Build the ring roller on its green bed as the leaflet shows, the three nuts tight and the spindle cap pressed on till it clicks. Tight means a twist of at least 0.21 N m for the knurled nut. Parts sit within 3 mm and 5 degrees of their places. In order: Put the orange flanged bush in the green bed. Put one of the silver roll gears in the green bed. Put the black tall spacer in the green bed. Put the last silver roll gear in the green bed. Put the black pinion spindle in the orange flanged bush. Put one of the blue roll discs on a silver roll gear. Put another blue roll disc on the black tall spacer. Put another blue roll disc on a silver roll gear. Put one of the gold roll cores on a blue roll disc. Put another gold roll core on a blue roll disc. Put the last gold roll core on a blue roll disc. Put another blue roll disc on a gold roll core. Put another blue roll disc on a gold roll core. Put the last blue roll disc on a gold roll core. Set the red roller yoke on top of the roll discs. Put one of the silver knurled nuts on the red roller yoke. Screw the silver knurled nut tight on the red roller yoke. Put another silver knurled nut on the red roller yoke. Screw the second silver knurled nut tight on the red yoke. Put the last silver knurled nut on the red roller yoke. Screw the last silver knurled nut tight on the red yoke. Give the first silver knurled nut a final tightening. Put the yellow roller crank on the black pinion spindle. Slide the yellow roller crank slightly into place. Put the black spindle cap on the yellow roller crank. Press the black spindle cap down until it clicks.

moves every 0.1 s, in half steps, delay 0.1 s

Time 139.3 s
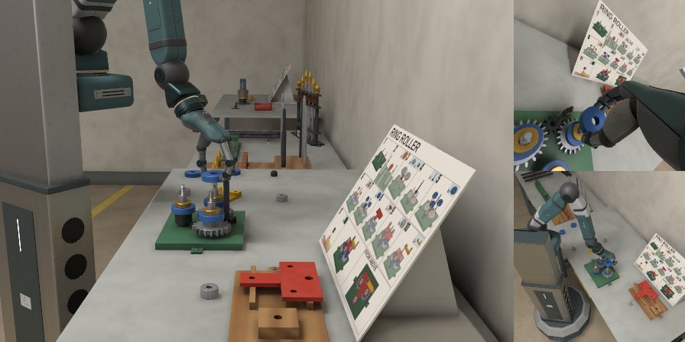C514 R477568540500600500577500436049t516511624i524575625m506576625e435430570

hold
hold
R499498498
hold
hold
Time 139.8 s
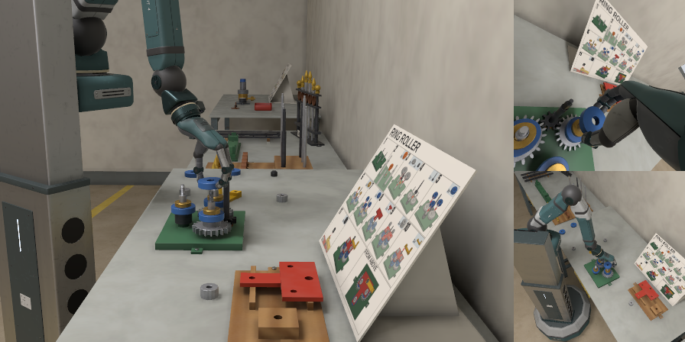C514 R476571539500600500577500436049t516511624i524575625m506576625e436432567

R502508499502498503500
R503520501501496506500
R503530501500496504500
R502532499
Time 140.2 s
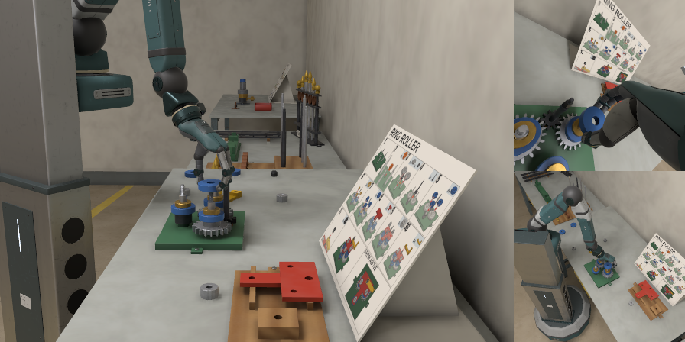C514 R476573539498600500577502437049t516511624i524575625m506576625e437434566

R500532500
R500532500
R498528501
R500520500
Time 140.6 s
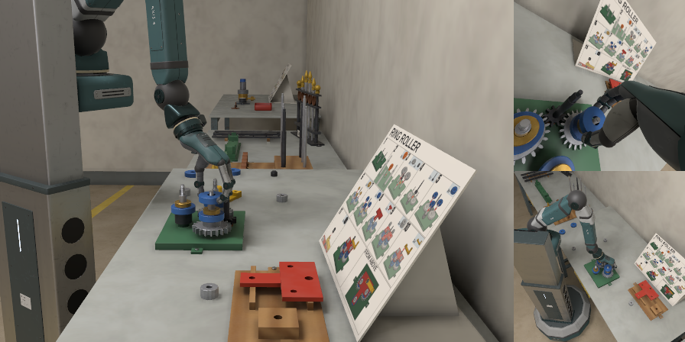C514 R476580539497600500578502437049t516511624i524575625m506576625e441440563

R500510500
hold
hold
Rt500513499i499494500m500493499
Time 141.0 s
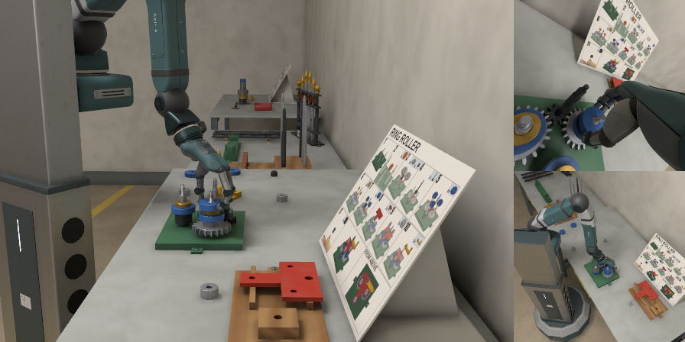C514 R476583538497600500578502437049t516511624i524575625m506576625e443442562

Rt500504500i500498500m500498500
Rt500499500i500501500m500501500
Rt500497500i500503500m500503500
Rt500495500i500505500m500505500
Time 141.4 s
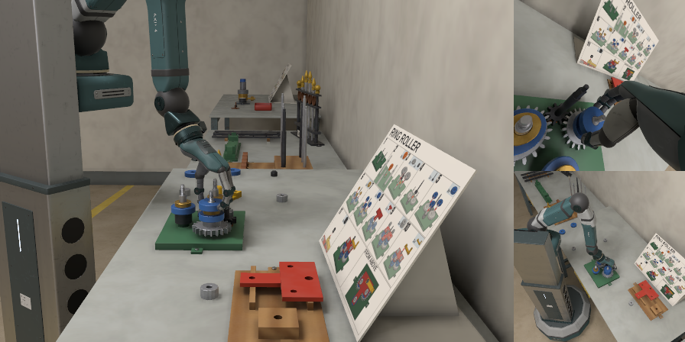C514 R477583538497600500578502437052t515510625i524576625m507577625e443442562

Rt500491500i500512500m500512500
Rt500495500m500510500
Rt500499500
R498496501t500502500
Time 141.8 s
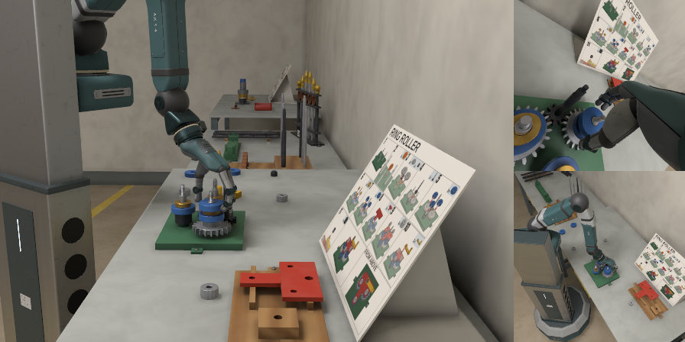C514 R477582538497600500578502437069t515503625i524587626m507588626e443442562

R498476501t500502500
R499450503
R499424510500498500500
R497412523500496500500
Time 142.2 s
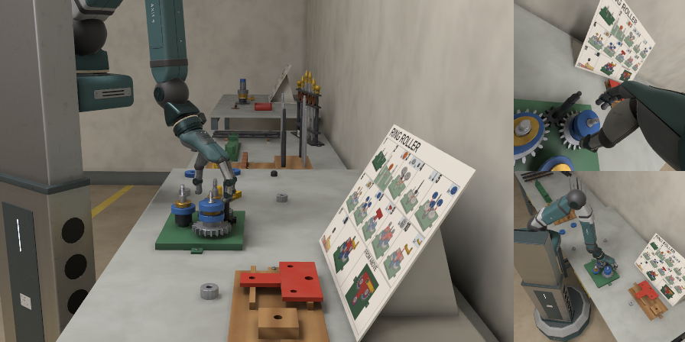C514 R476576539497600500578502437068t515505625i524588625m507589625e440438564

R492416549500490500500
R488430574500486500500
R496452593500480500500
R512474600501476502500
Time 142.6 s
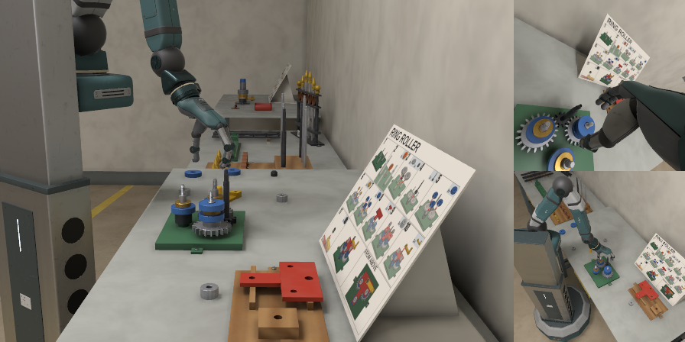C514 R474559552498600499584501445068t515505625i524588625m507589625e429421580

R527500602503472501500
R538518605502470499500
R540526608502468499500
R535528611502466499500
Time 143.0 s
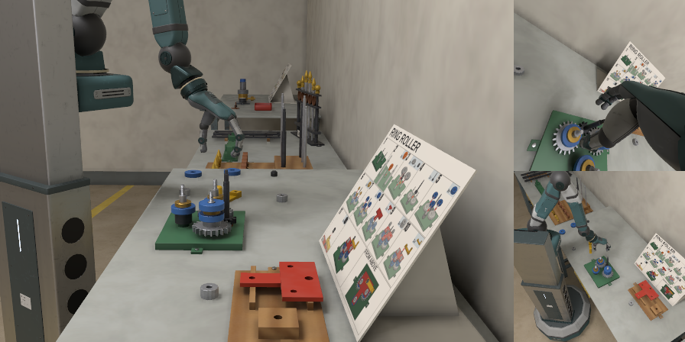C514 R479560570498600499592502461068t515505625i524588625m507589625e432421586

R527528614502466499500
R521528615502468499500
R513528617502468499500
R506528617502466499500
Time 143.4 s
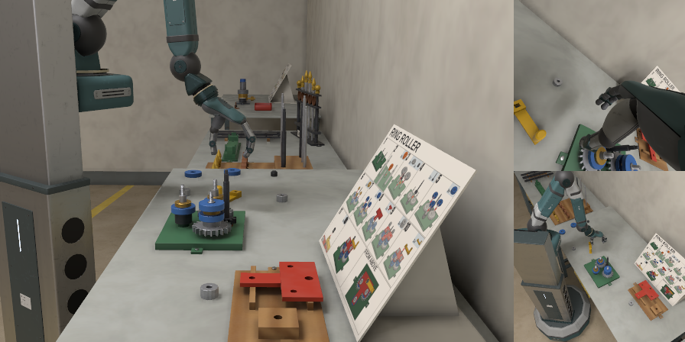C514 R484565592498600499599502483068t515505625i524588625m507589625e441425595

R497530618502466499500
R493530618502466499500
R483530617502466499500
R475528615502466499500
